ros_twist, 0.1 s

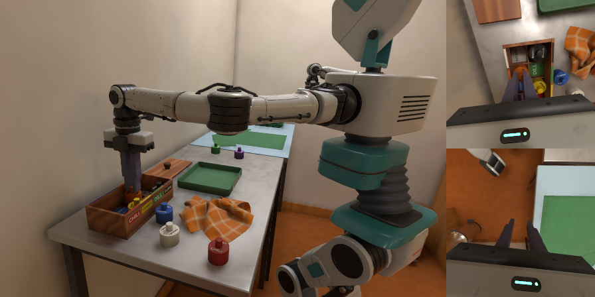R 476 -226 158, 0 0 -100, 84 54 0, 35. L 307 700 62, 0 -1 -100, -75 -67 0, 15. Base. Camera -367 820 396, 80 -51 -31, -52 -85 4

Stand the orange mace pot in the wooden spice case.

right_twist: {linear: {x: 0.000, y: 0.000, z: 0.000}, angular: {x: 0.00, y: 0.00, z: 0.00}}
right_gripper: {position: 0.035}
left_twist: {linear: {x: -0.006, y: 0.006, z: -0.006}, angular: {x: 0.00, y: 0.00, z: 0.00}}
left_gripper: {position: 0.025}
cmd_vel: {linear: {x: 0.000, y: 0.000}, angular: {z: 0.00}}
